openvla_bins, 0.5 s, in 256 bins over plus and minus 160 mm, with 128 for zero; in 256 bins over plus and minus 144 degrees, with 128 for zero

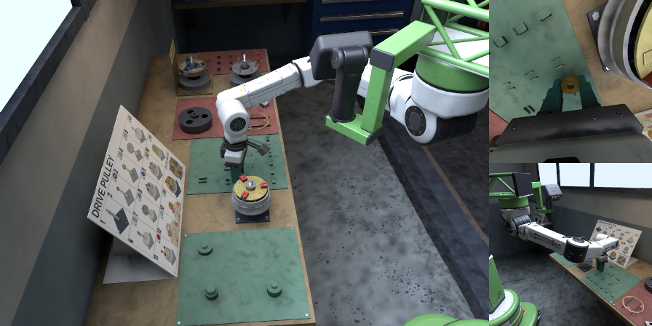R -20 38 1258, 4 73 68, -21 67 -71, 32. Base. Camera 914, -4 -73 -68

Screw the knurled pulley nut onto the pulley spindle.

139 97 40 128 128 128 61 128 128 128
